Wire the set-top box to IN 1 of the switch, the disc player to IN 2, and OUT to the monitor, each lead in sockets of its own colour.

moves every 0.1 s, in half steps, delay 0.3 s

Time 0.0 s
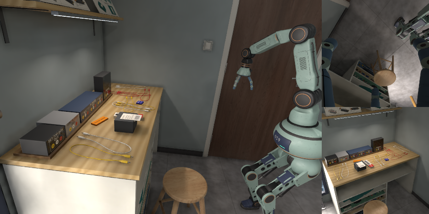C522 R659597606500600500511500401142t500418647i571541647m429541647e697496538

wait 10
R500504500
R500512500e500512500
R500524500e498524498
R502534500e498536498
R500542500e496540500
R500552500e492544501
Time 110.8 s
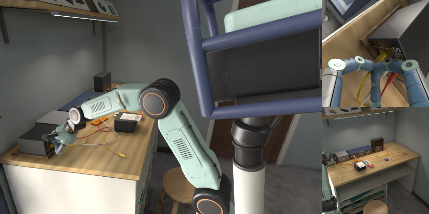C522 R388634432441578521477459589000t500490633i504502630m492505634e499551386

R502500500
Rm518488482
Rt500511492i490495492m514490487
Rm514490488
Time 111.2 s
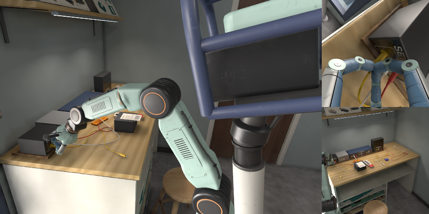C522 R389634432441578521477459589000t500490633i504502630m493506634e499551386

hold
Rt500510493i491495493m512491488
Rt500502496i499500497m504496493
R498500500t500491499i511507501m492502497
Rt500486501i516510502m487506499
Rt500487501m487506501
Rm489506502
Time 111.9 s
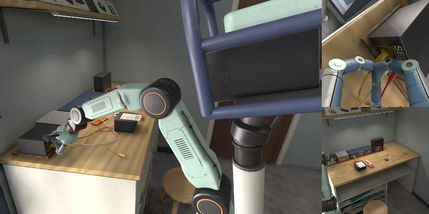C522 R389634432441578521477459589001t500490632i505502630m493506633e499551386

Ri505503501m492504501
Ri505502502
Ri505502502
Ri505502502m498501501
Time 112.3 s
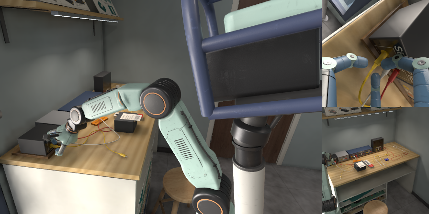C522 R389634432441578521477459589029t500476633i518510631m480512632e499551386

Ri505503502
Rm500500501
R500496500
R502486500m501499500
R510480501500492498500i504502501
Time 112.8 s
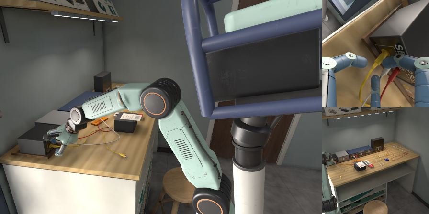C522 R389634432441578521477459589033t500476632i520512632m477513633e499551386

R526478502498474498500m502499500
R542482506496454498500i499499499
R551488509496440498500i497498499
R555494511498430498500
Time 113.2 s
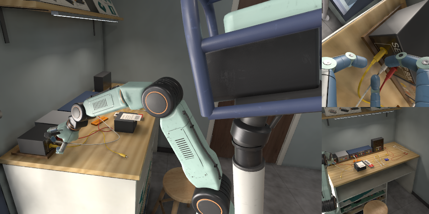C522 R392630432440578515469460586036t500476632i524514634m478513633e502549386

R559496511498426498500
R559498509496426496500
R559500509497426494500
R559502511499426494500
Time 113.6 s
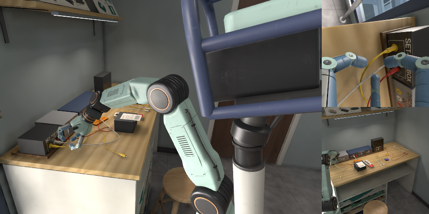C522 R404628433441579484431462562033t500476632i521512633m479512633e504549391

R559502511498426496500
R557502509498428496500
R557504509501428494500
R560504507501426494500
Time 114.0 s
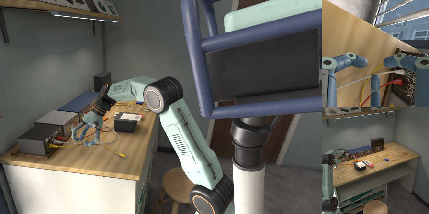C522 R417628435461580455408464516032t500476632i521512633m479512633e500555402

R558502507501426494500
R558502507503426494500
R560502507503426494500
R560502505503424494500
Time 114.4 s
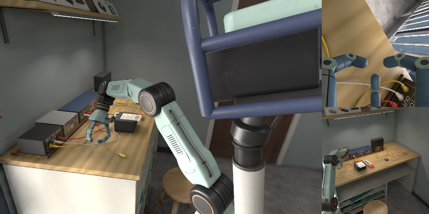C522 R431628436491581442412466466032t500476632i521512633m479512633e495563410

R558506505505424494500
R554512505505426494500
R552520503504426496500
R546526502504430496500
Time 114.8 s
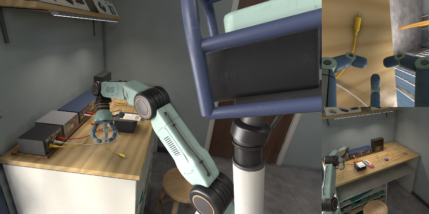C522 R444628437524582449443469424032t500476632i521512633m479512633e492566410

R538528503504440496500
R526526502504454498500
R512512501502476500500
hold
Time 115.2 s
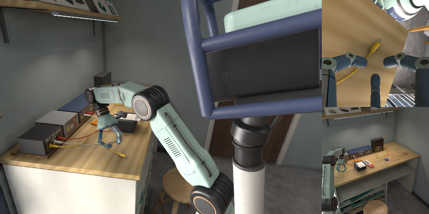C522 R455634438548583471491472405032t500476632i521512633m479512633e491563404

R500500502
hold
R504506496t500504500i495498500m505497499
R513520487
R520528484t500504500i496498500m505497500
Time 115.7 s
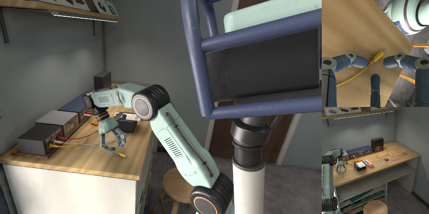C522 R456635439550583475497472404032t500476632i521512633m479512633e491562402

R515530487t500503500i496497500m504498500
R507526493t500503500i496497500m504498500
R502518496t500503500i496497500m504497500
R500512500t500504500i495497500m504497500
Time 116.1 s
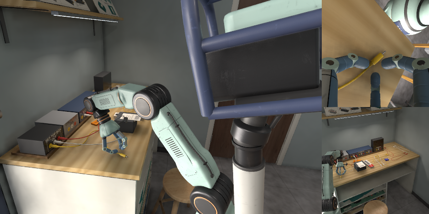C522 R459639436550583475497472404023t500480632i517510633m484509633e492560401

Rt500504500i495498500m504497500
Rt500504500i495498500m504498500
Rt500504500i499500500m500500499
R500500500t500504500m500500499
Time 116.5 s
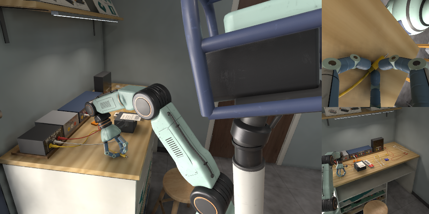C522 R460643436550583475497472404012t500484632i512506633m488507633e492560401

R500490500t500504500i501500500
R500478500t500501499i498498499m502499499
R498470502t500502497i494497496m506497496
R495468506t500503497i493496496m507496496
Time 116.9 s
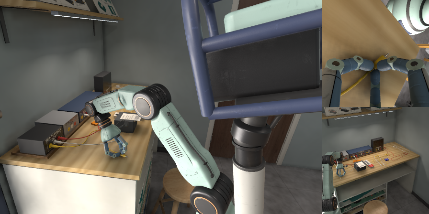C522 R460642436550583475497472404008t500489633i510506633m489506632e492560401

R493470509t500504497m507496496
R493476511t500505497i496497497m507495495
R495488506i496498498m507495495
Rt500506496i495498497m508494494
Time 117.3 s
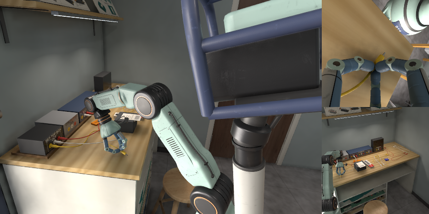C522 R459636436550583475497472404002t500489632i506503630m491506632e493560401

R500500500t500507496i495497497m509494493
Ri494497496m510493493
R508496501500504500500t500508495i493496495m511493492
R526490504500516498500
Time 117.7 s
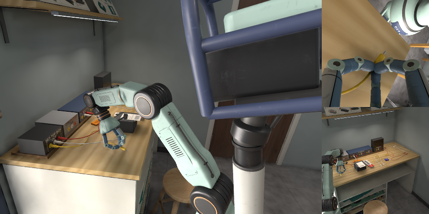C522 R458634437550583475497472404001t500489632i505503629m491506632e493560401

R543484508498532498500t500509494i492495494m512492490
R559478513494548499500
R550472521492558499500
R507470533492564501500
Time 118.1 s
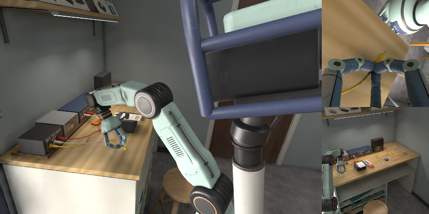C522 R462632438548582470489472405001t500490632i505503630m492506633e496558402

R462474545494566501500
R431476548494564501500t500511492i490494492m514491488
R418478545492564501500t500512491i488493490m516490486
R410484538492566503500t500513491i487493490m517489485
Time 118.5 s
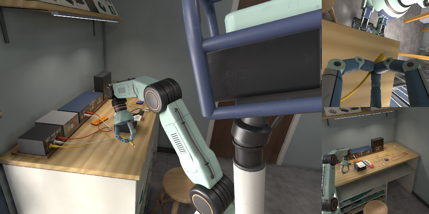C522 R467626443529581448449467420001t500490632i505502630m492506633e500559410

R407490530493566505500t500514490i487492489m517489484
R404490523495566508500i486492489
R407494526495566508500i486492488m518488483
R412500538497568508500
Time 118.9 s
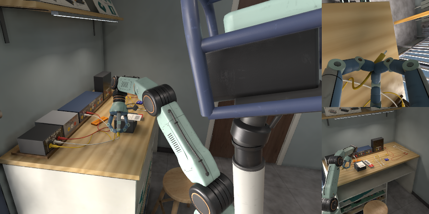C522 R448622452499578437418463455001t500490633i505503630m492506633e498568421

R425504554497568510500
R438510569499570510500
R451516580499570510500
R458518587501566508500
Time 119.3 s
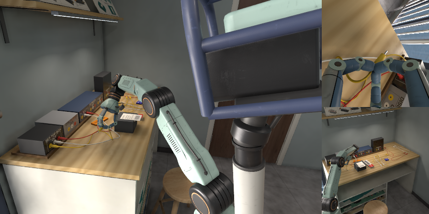C522 R428621459466575444409459500001t500490633i505503630m492506633e498569423

R460520589503566508500
R460520589505566509500
R460518587505566509500
R460520587505564507500
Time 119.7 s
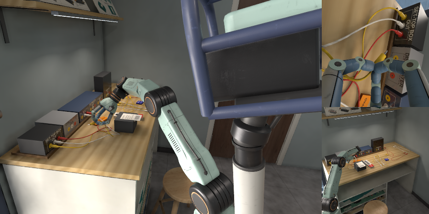C522 R416624478438572467423454544001t500490633i505503630m492506633e500569424

R461520579505560507500
R466522561508552505500
R472524540508542503500
R478528518506530503500
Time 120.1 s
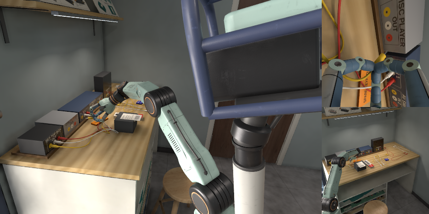C522 R407628500427568506459449575001t500490633i505503630m492506633e498570424

R486524505504520502500
R494514497502510500500t500512492i489494492m515490487
Rt500510493i490494493m513491489
hold
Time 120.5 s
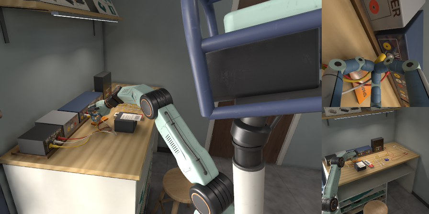C522 R402633506429566524477446581001t500490633i505503630m492506633e495571422

Rt500511492m514491488
hold
hold
R492498501500500498500
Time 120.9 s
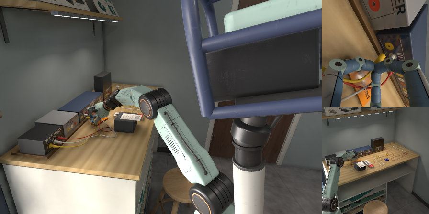C522 R402634506429566526480446581001t500490633i505503631m492506634e495570421

R482498500499498494500
R482500500499498494500
R486500503
R488498503
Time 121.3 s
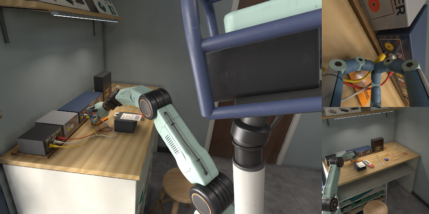C522 R401633506430567526479446581001t500490633i505503631m492506634e494572422

R488500501
R490500501i489494491m515490487
Rt500513491i488493490m516489486
Rt500514489i486492488m518489483
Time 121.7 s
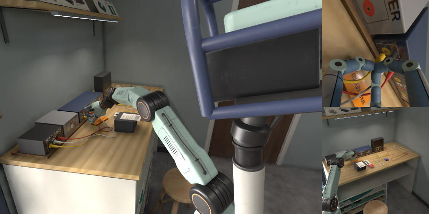C522 R398633506432568525477447582001t500490633i505503631m492506634e493574423

Ri486492487m519488482
hold
R488502501t500515489
R476502502500502502500
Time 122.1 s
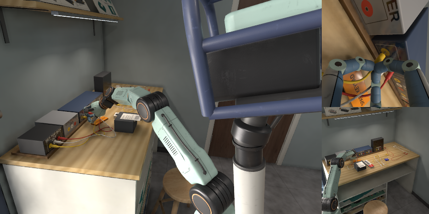C522 R397633507432568525477447581001t500490633i504503630m492506634e492575423

R476500500
hold
R496502500
R502500500
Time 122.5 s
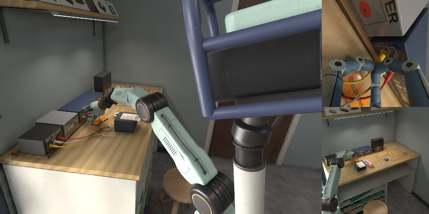C522 R395633507431568526478447582000t500490633i504503630m491506634e491576424

R504500500
Rt500514489i487492488m518489483
Rt500511492i490494493m515490488
hold
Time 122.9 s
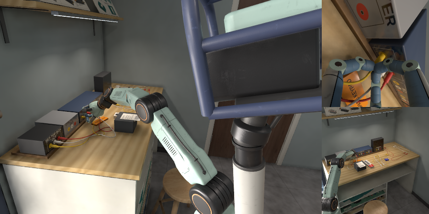C522 R395633507431568526478447582000t500491634i504503630m492506634e492576423

hold
Ri490494492
Rt500510492i491494492m513491488
R500502500t500502496i499499497m505496493
Rt500491498i511506501m493503497
R500500500t500486500i516509502m487506498
Rt500485501m486507500
Rt500492500m487506501
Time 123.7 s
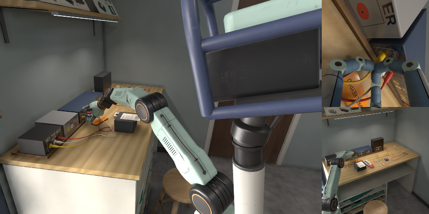C522 R395634507431568526478447582003t500489632i506503630m492506632e492576423

Rm490505501
Rm493503501
Rt500501500
Rm497501502
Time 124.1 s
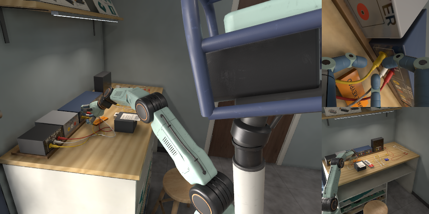C522 R395633507431568526478447582032t500475632i520511633m478513631e492576423

R500498500m498500502
R502490498m499500502
R505480490m500499501
R508474479498500500500m501499501
R512474461m503498499
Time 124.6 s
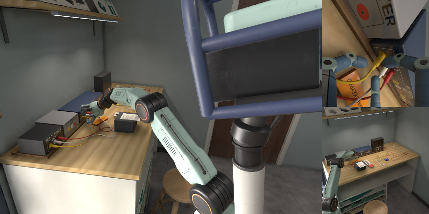C522 R395633506431568526478447582034t500476632i520512633m475514633e492575423

R518480437496500498500m504499499
R525484418494498495500m503499499
R528484410494498495500
R529484406494500495500
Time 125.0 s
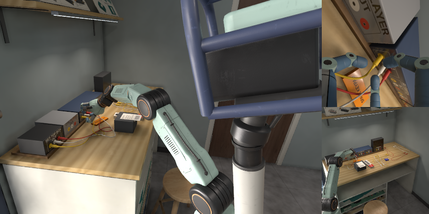C522 R398628498432569525478448583032t500476632i520512633m477512633e495567416

R529484404493500493500
R530484406493498493500
R529484406492498495500
R529482404494498495500
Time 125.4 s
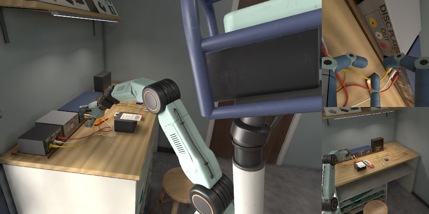C522 R404624477434572522476452584031t500476632i520512633m479512633e502554401

R529482406495498493500
R529484404493498493500
R529484406493498493500
R529484406492498495500
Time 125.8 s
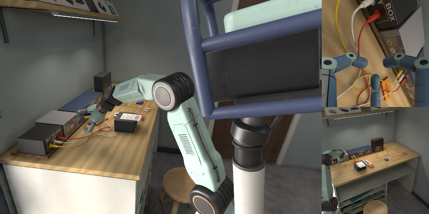C522 R411620456436574518474456586031t500476632i520512633m479512633e511545388

R529484406492498495500
R529484406494498495500
R529482404495498493500
R529482406493498493500
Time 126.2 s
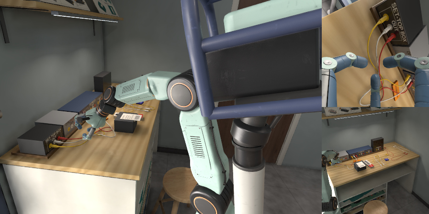C522 R418616433439578514471462588031t500476632i520512633m479512633e521540376

R529484406492498495500
R529484406492498495500
R529484406492498495500
R526484412494498495500
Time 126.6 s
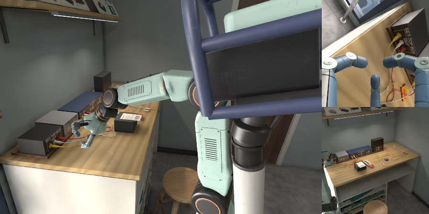C522 R424613414441580510470466589031t500476632i520512633m479512633e534537369

R523486424494498495500
R517490443
R506496472
hold
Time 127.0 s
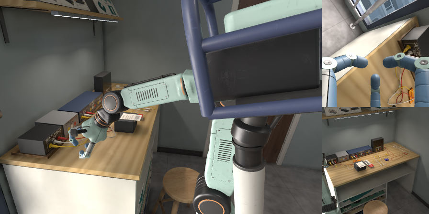C522 R430610395443582507468470590031t500476632i520512633m479512633e546536367

hold
hold
B499500500
B493498500
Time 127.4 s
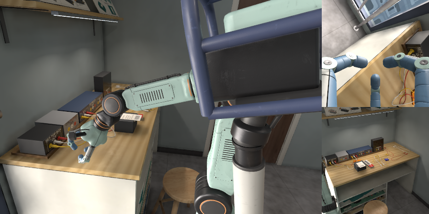C522 R431610392444583506467471590031t500476632i520512633m479512633e548536368

B483496500
B473494500
R504496500500500500500 B464493501
R502498500 B455491501
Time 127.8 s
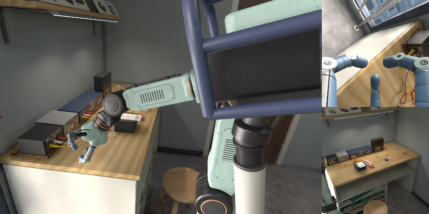C522 R434610392444583506467472590031t500476632i520512633m479512633e551536368

B448489501
B443487501
B439486501
B436486501
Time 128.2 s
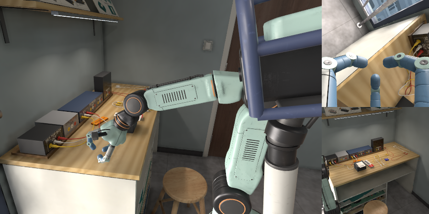C522 R453610394444583506467472590031t500476632i520512633m479512633e570536371

B434486501
B435486501
B436487501
B440487501
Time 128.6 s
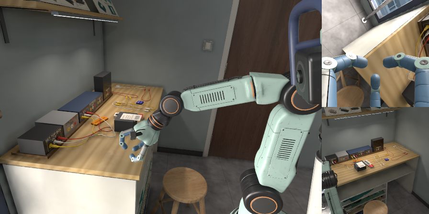C522 R482609397444583505467472590031t500476632i520512633m479512633e599536374

B444488500
B449489500
B456491501
B465493501
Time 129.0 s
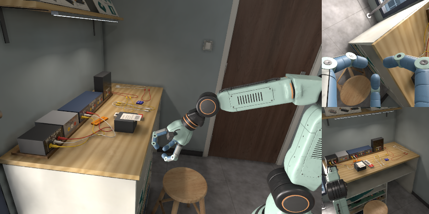C522 R512609401444583505466472590031t500476632i520512633m479512633e626536377

B474494500
B483496500
hold
B498498500
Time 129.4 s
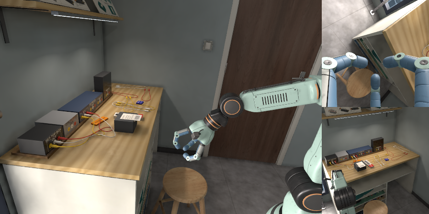C522 R526609402444583505466472590031t500476632i520512633m479512633e642536379

B499496500
B496492500
B494488500
B492484500
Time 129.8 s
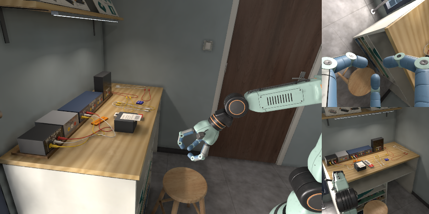C522 R527609403444583505466472590031t500476632i520512633m479512633e644536380

B491481500
B489478500
B488475500
B487473500
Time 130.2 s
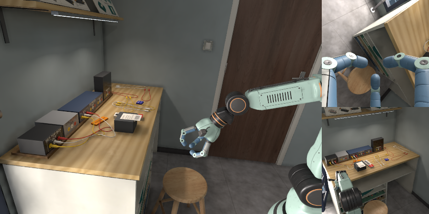C522 R532609410444583505466472590031t500476632i520512633m479512633e648536386

B486471500
B485468500
B484467500
B483465500
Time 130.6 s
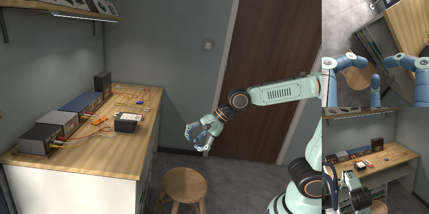C522 R539609422444583505466472590031t500476632i520512633m479512633e655536398

B482463500
B482462499
B482462499
B482462500
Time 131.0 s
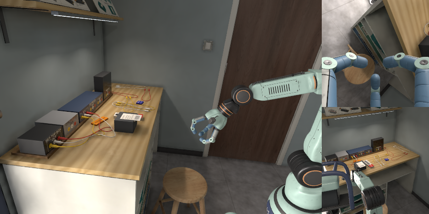C522 R546609435444583505466472590031t500476632i520512633m479512633e664536412

B481462500
B482463500
B482463500
B483464500
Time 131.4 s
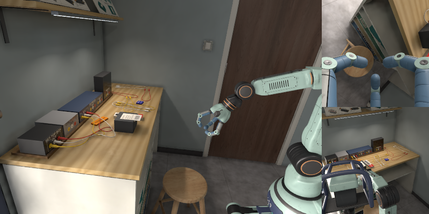C522 R556609451444583505466472590031t500476632i520512633m479512633e673536429

B483465500
B484467500
B485469500
B486471500
